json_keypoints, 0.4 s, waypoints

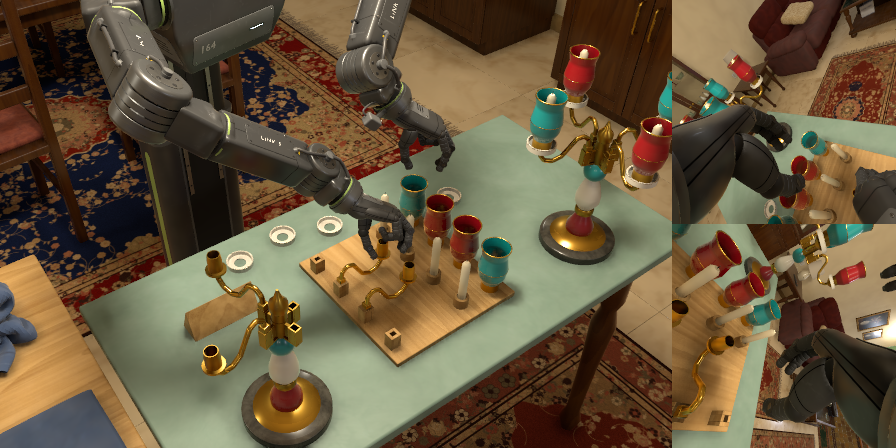R 580 -52 188, 40 -11 -91, 50 86 12, 38, tips 12 14 104, 20 64 105, 5 65 105, -8 34 55, -18 32 50. L 578 33 330, 3 2 -100, -70 -71 -4, 37, tips 12 -14 104, 20 -64 105, 5 -64 105, -8 -34 55, -18 -33 50. Base. Camera 1187 -771 1090, -53 52 -67, 70 71 -1
{"right": {"points": [531.4, -38.6, 297.2, 565.3, -77.1, 185.0, 594.3, -27.3, 191.6], "thumb": [12.1, 14.0, 104.3], "index": [19.9, 64.4, 105.2], "middle": [4.7, 64.9, 105.3], "ring": [-8.4, 33.8, 55.3], "little": [-18.1, 32.4, 49.7]}, "left": {"points": [574.4, 30.9, 449.6, 558.2, 12.9, 328.6, 598.6, 53.7, 330.8], "thumb": [12.1, -14.4, 104.0], "index": [20.4, -64.4, 105.4], "middle": [4.7, -64.4, 105.1], "ring": [-8.3, -33.8, 55.2], "little": [-18.2, -32.6, 50.1]}, "base": [0.0, 0.0, 0.000]}

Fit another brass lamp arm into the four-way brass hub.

{"right": {"points": [521.4, 26.8, 246.0, 568.8, -10.2, 138.1, 578.1, 47.2, 138.3], "middle": [4.7, 65.6, 104.5], "ring": [-8.4, 33.7, 55.4], "little": [-17.7, 32.5, 49.2]}, "left": {"points": [574.5, 31.2, 449.6, 558.3, 13.3, 328.6, 598.7, 54.1, 330.8], "thumb": [12.1, -14.5, 104.0], "index": [20.4, -63.8, 105.3], "middle": [4.7, -64.0, 105.0], "ring": [-8.3, -33.9, 55.3], "little": [-18.0, -32.5, 50.1]}}
